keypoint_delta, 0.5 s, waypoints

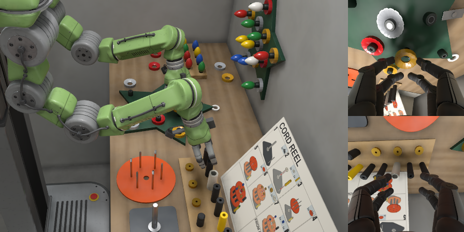R 150 907 832, 34 94 4, -12 0 99, 61, tips 18 -38 147, 18 38 147, -18 38 147, -18 -38 146. L 84 968 1118, 20 94 -28, 83 -1 56, 42, tips 18 28 147, 18 -30 147, -18 -12 143, -18 12 143. Base. Camera 1879, 4 67 74, 100 -6 0

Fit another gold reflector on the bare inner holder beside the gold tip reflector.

R501501500501499495499499504t500500500i500500500m500500500r500500500 L502508500487501491510500507t500495499i500509498m500491503r500509503 B500500500
